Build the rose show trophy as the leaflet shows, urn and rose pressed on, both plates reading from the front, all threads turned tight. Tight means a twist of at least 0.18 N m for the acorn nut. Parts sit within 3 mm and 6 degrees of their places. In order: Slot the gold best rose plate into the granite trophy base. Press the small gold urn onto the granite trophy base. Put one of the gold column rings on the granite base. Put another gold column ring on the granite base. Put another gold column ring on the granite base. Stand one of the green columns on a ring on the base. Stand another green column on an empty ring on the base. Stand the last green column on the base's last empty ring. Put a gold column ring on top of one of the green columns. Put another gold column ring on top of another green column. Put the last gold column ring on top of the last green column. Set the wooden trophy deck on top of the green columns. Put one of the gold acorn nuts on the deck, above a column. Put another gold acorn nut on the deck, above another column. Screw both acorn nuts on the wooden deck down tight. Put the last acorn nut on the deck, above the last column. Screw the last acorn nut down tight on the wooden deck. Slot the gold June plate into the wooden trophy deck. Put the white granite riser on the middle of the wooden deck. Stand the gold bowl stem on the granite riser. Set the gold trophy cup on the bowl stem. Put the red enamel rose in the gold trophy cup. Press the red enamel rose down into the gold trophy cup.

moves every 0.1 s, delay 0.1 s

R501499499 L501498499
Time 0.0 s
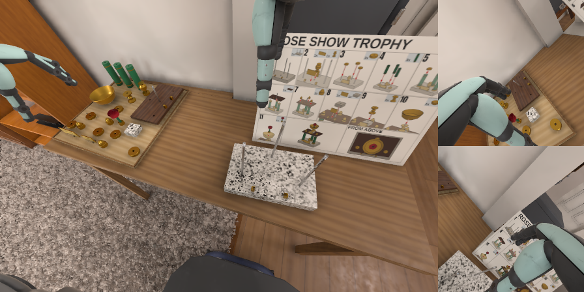C556 R512532295500600500526500597081t513490603i518589604m503590605e579490253 L417545309500600500474500403080t513510603i518411604m503410605e365542245 E516538

hold
L502499499
L504501501500501499500
L506503503500502497500e502506508
L508504505499503496500e502509511
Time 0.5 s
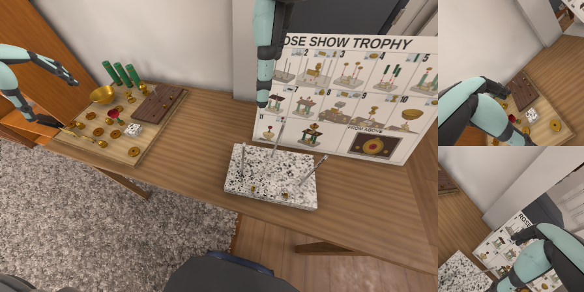C556 R512532295500600500526500597081t513490603i518589604m503590605e579490254 L418546310501600500474500403080t513510603i518411604m503410605e365542245 E516538

L511505508499503496500e503508514
L515506509499504495500e504510517
R501498498 L518507510499505495500e504510518
Re500500500 L521508511499506495500e506510520
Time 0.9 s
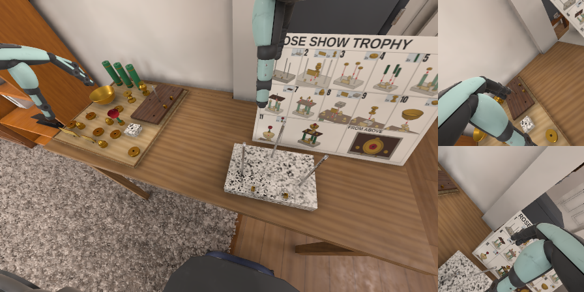C556 R512532295500600500526500597081t513490603i518589604m503590605e579490253 L423549313507600498469500405080t513510603i518411604m503410605e366546251 E516538

Re500500500 L525507512499507494500e508510523
L529506512499508494500e510509525
L532505512499508495500e512507528
L534504512500509497500e513503528
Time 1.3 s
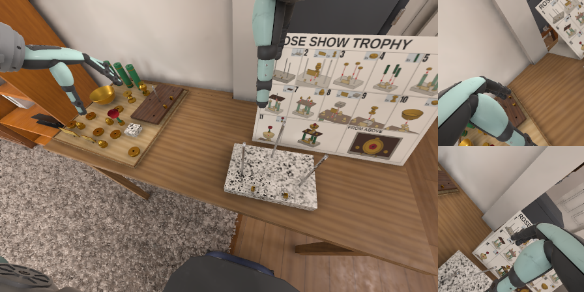C556 R512532295500600500526500597081t513490603i518589604m503590605e579490253 L434553319515599494459500409080t513510603i518411604m503410605e370550261 E516538

L536502511500509497500e515501529
L537499509501509498500e517497529
L537500508501509499500e517497528
L537498507502509500500e518491526
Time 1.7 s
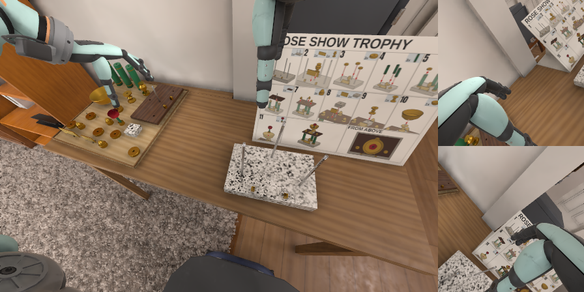C556 R512532295500600499526500597081t513490603i518589604m503590605e578490253 L449555325516598491447501415080t513510603i518411604m503410605e376548273 E516538

L535497505502508501500e518489524
L532495504503507502500e518485521
L528495503503507503500e517484518
L524494502503506503500e516480514
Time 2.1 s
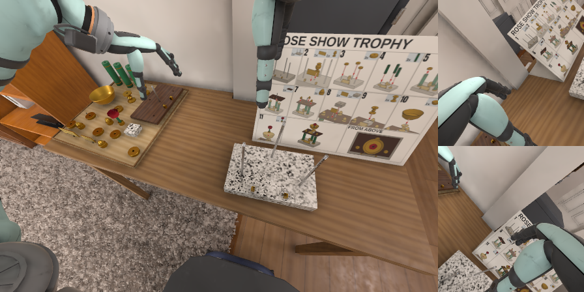C556 R512532295500600499526501597081t513490603i518589604m503590605e578490253 L464554328512599491437501422080t513510603i518411604m503410605e384542284 E516538

L521494502504504503500e514480511
L517494502504503503500e513482509
L514494502504503503500e511484507
Re501501501 L511494501503502503500e509485504
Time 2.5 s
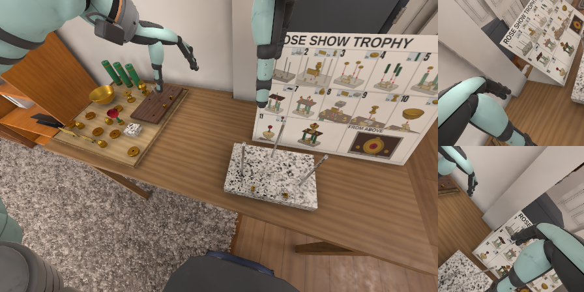C557 R512532295500600499526501597081t513490603i518589604m503590605e578490253 L473552329505600495432500427080t513510603i518411604m503410605e390533288 E516538

L507495501503501503500e508488503
L505496501503501502500e506491502
L504496500502501501500e504493501
L502497499501500501500e504496502
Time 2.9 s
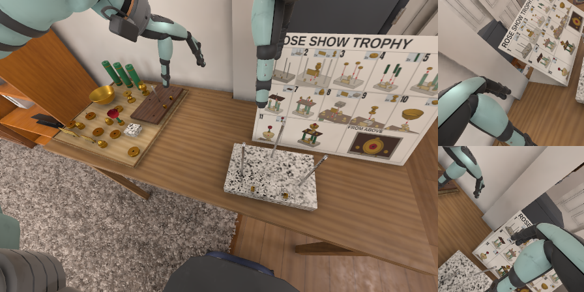C556 R511532295500600499526500597081t513490603i518589604m503590605e578490253 L476551331501600499430500429080t513510603i518411604m503410605e393527289 E516538

L501498499
hold
hold
hold
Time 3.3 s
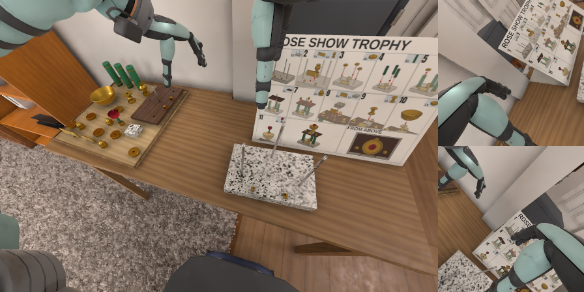C556 R512533295500600500526500597081t513490603i518589604m503590605e578490253 L477551331500600500430500429080t513510603i518411604m503410605e393526290 E516538

hold
hold
L501496497
hold
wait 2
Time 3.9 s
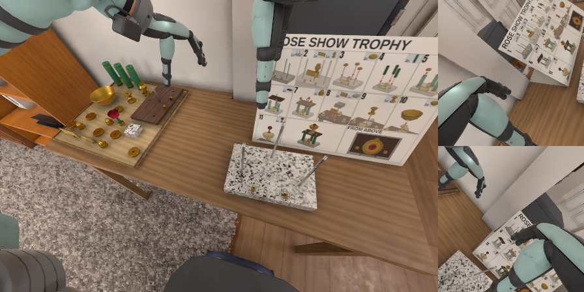C556 R512532295500600500526500597081t513490603i518589604m503590605e578490253 L477551331500600500430500429080t513510603i518411604m503410605e393526290 E516538

R500499499
R499500498499500502500
R497502496497500505500
R495504493494501508500e506506503
R493506491491501512500e506506502
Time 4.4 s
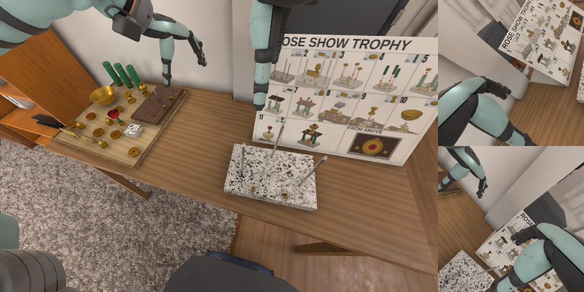C556 R511533295497600497526503597081t513490603i518589604m503590605e579491254 L477551331500600500430500429080t513510603i518411604m503410605e393526290 E516538

R490506489489502515500e509507502
R487505487487503519500e511509503
R484502485484504523500e513511503
R481499482481506526500e514512503
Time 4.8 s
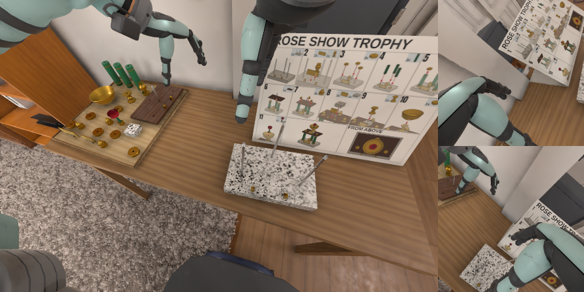C556 R505536290474595482525525593081t513490603i518589604m503590605e582493254 L477550331500600500430500429080t513510603i518411604m503410605e393526290 E516538

R479493481478509530500e516513502
R477485482474512533500e517515502
R478476485470516535500e518517502
R481466490466519537500e518517501 L501498499
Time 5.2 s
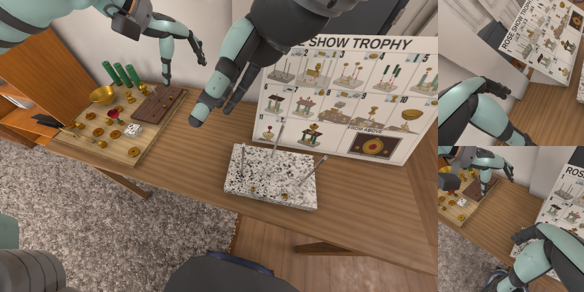C556 R494532281434564461517564575081t513490603i518589604m503590605e589498255 L477550331500600500430500429080t513510603i518411604m503410605e393526290 E516538

R486457498463521539500e519518500
R493451508459524540500e519520500
R503447520454526540500e520520498
R514448533450528540500e520521497
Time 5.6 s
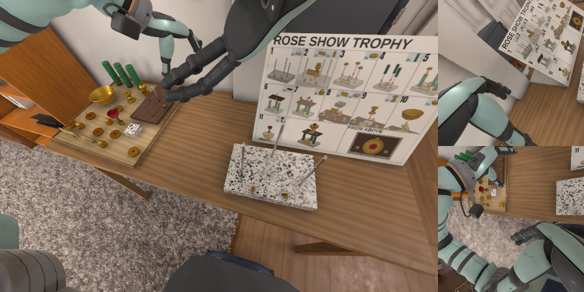C556 R486513281404494472487596526081t513490603i518589604m503590605e597504254 L477550331500600500430500429080t513510603i518411604m503410605e393526290 E516538

R527455545447529539500e520522496
R539466554445528539500e519520494
R549480560444528538500
R557498560443528537500
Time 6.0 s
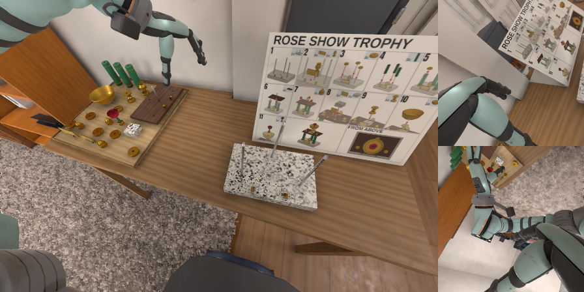C556 R497492302427445540433569472081t513490603i518589604m503590605e605511251 L477550331500600500430500429080t513510603i518411604m503410605e393526289 E516538

R563515555442528537500
R566529546443527535500e516517489
R566540535444528534500
R564547520446529533500
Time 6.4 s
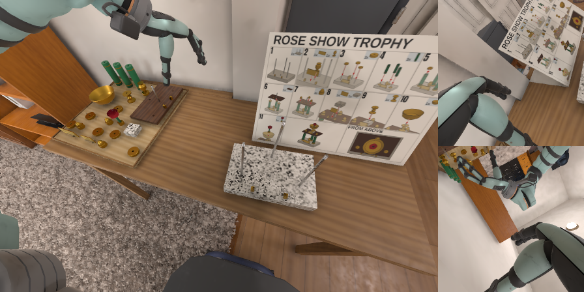C556 R525499329480485597402495479081t513490603i518589604m503590605e612519246 L477550331500600500430500429080t513510603i518411604m503410605e393526289 E516538

R561550505449529531500e513508483
R555550492452528528500e512509484
R547548481456527525500e510506484
R539543474460525521500e508502484
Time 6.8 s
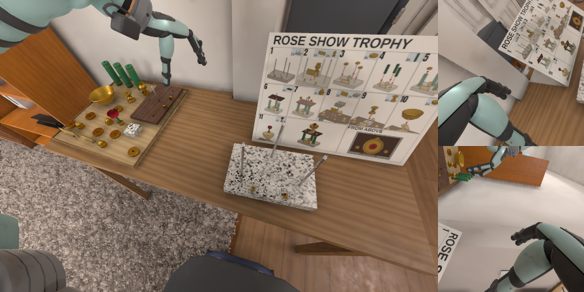C556 R553523333510558581420457541081t513490603i518589604m503590605e619523238 L477550331500600500430500429080t513510603i518411604m503410605e393526290 E516538

R531538469464523518500e506502487
R525532467468520514500e506502487
R520524468473517511500e504503491
R515519471477515509500e503502493
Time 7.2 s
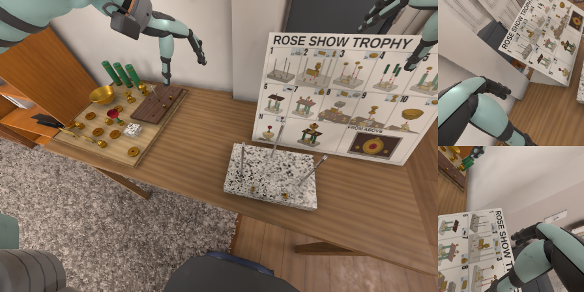C556 R567542319508594534453473584081t513490603i518589604m503590605e622524230 L477550331500600500430500429080t513510603i518411604m503410605e393526290 E516538

R511514475481512506500e502501495
R508509480485509504500e501500497
R505506486490506503500e501502499
R503502492495503502500
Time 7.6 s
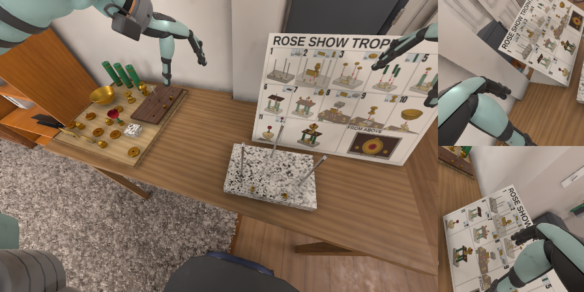C556 R573550308501600505471496596081t513490603i518589604m503590605e624524227 L477550331500600500430500429080t513510603i518411604m503410605e393526290 E516538

R501499496498501500500
R500498498
hold
hold
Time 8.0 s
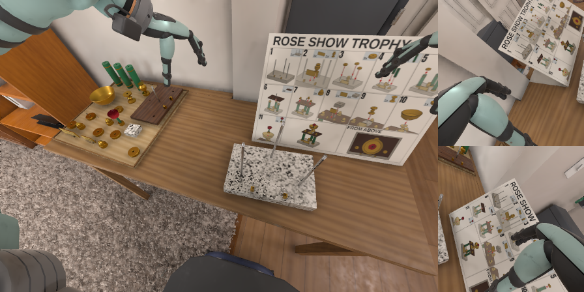C556 R574551305500600500474500597081t513490603i518589604m503590605e624525226 L477551331500600500430500429080t513510603i518411604m503410605e393526290 E516538

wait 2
R500497498
hold
R499498498
hold
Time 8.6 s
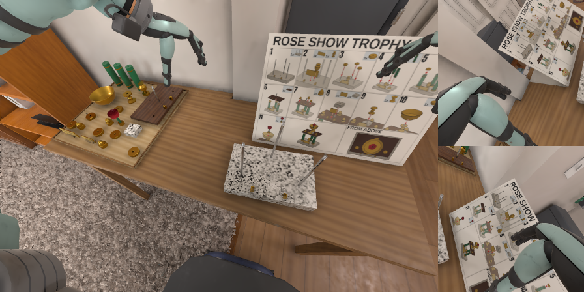C556 R574551305500600500474500597081t513490603i518589604m503590605e624525226 L477551331500600500430500429080t513510603i518411604m503410605e393526290 E516538

hold
R500498499
R500497499e500503504 L500497498e502503502
Re500507505 Le502505503
R499497499e500511507 L500497499e503509505
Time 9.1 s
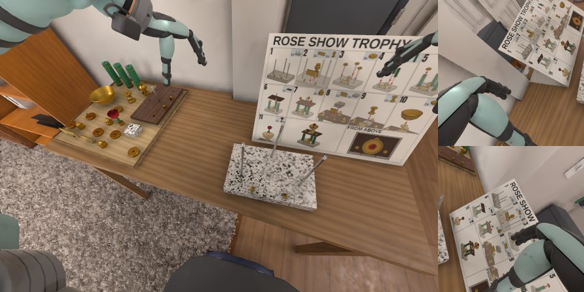C556 R573550305500600500474500597081t513490603i518589604m503590605e624525226 L477550331500600500430500429080t513510603i518411604m503410605e393526290 E516538

Re500514508 Le504514507
R500497499e500516509 Le504516508
Re500518510 L499497498e505517509
Re500517511 L499497498e505517509
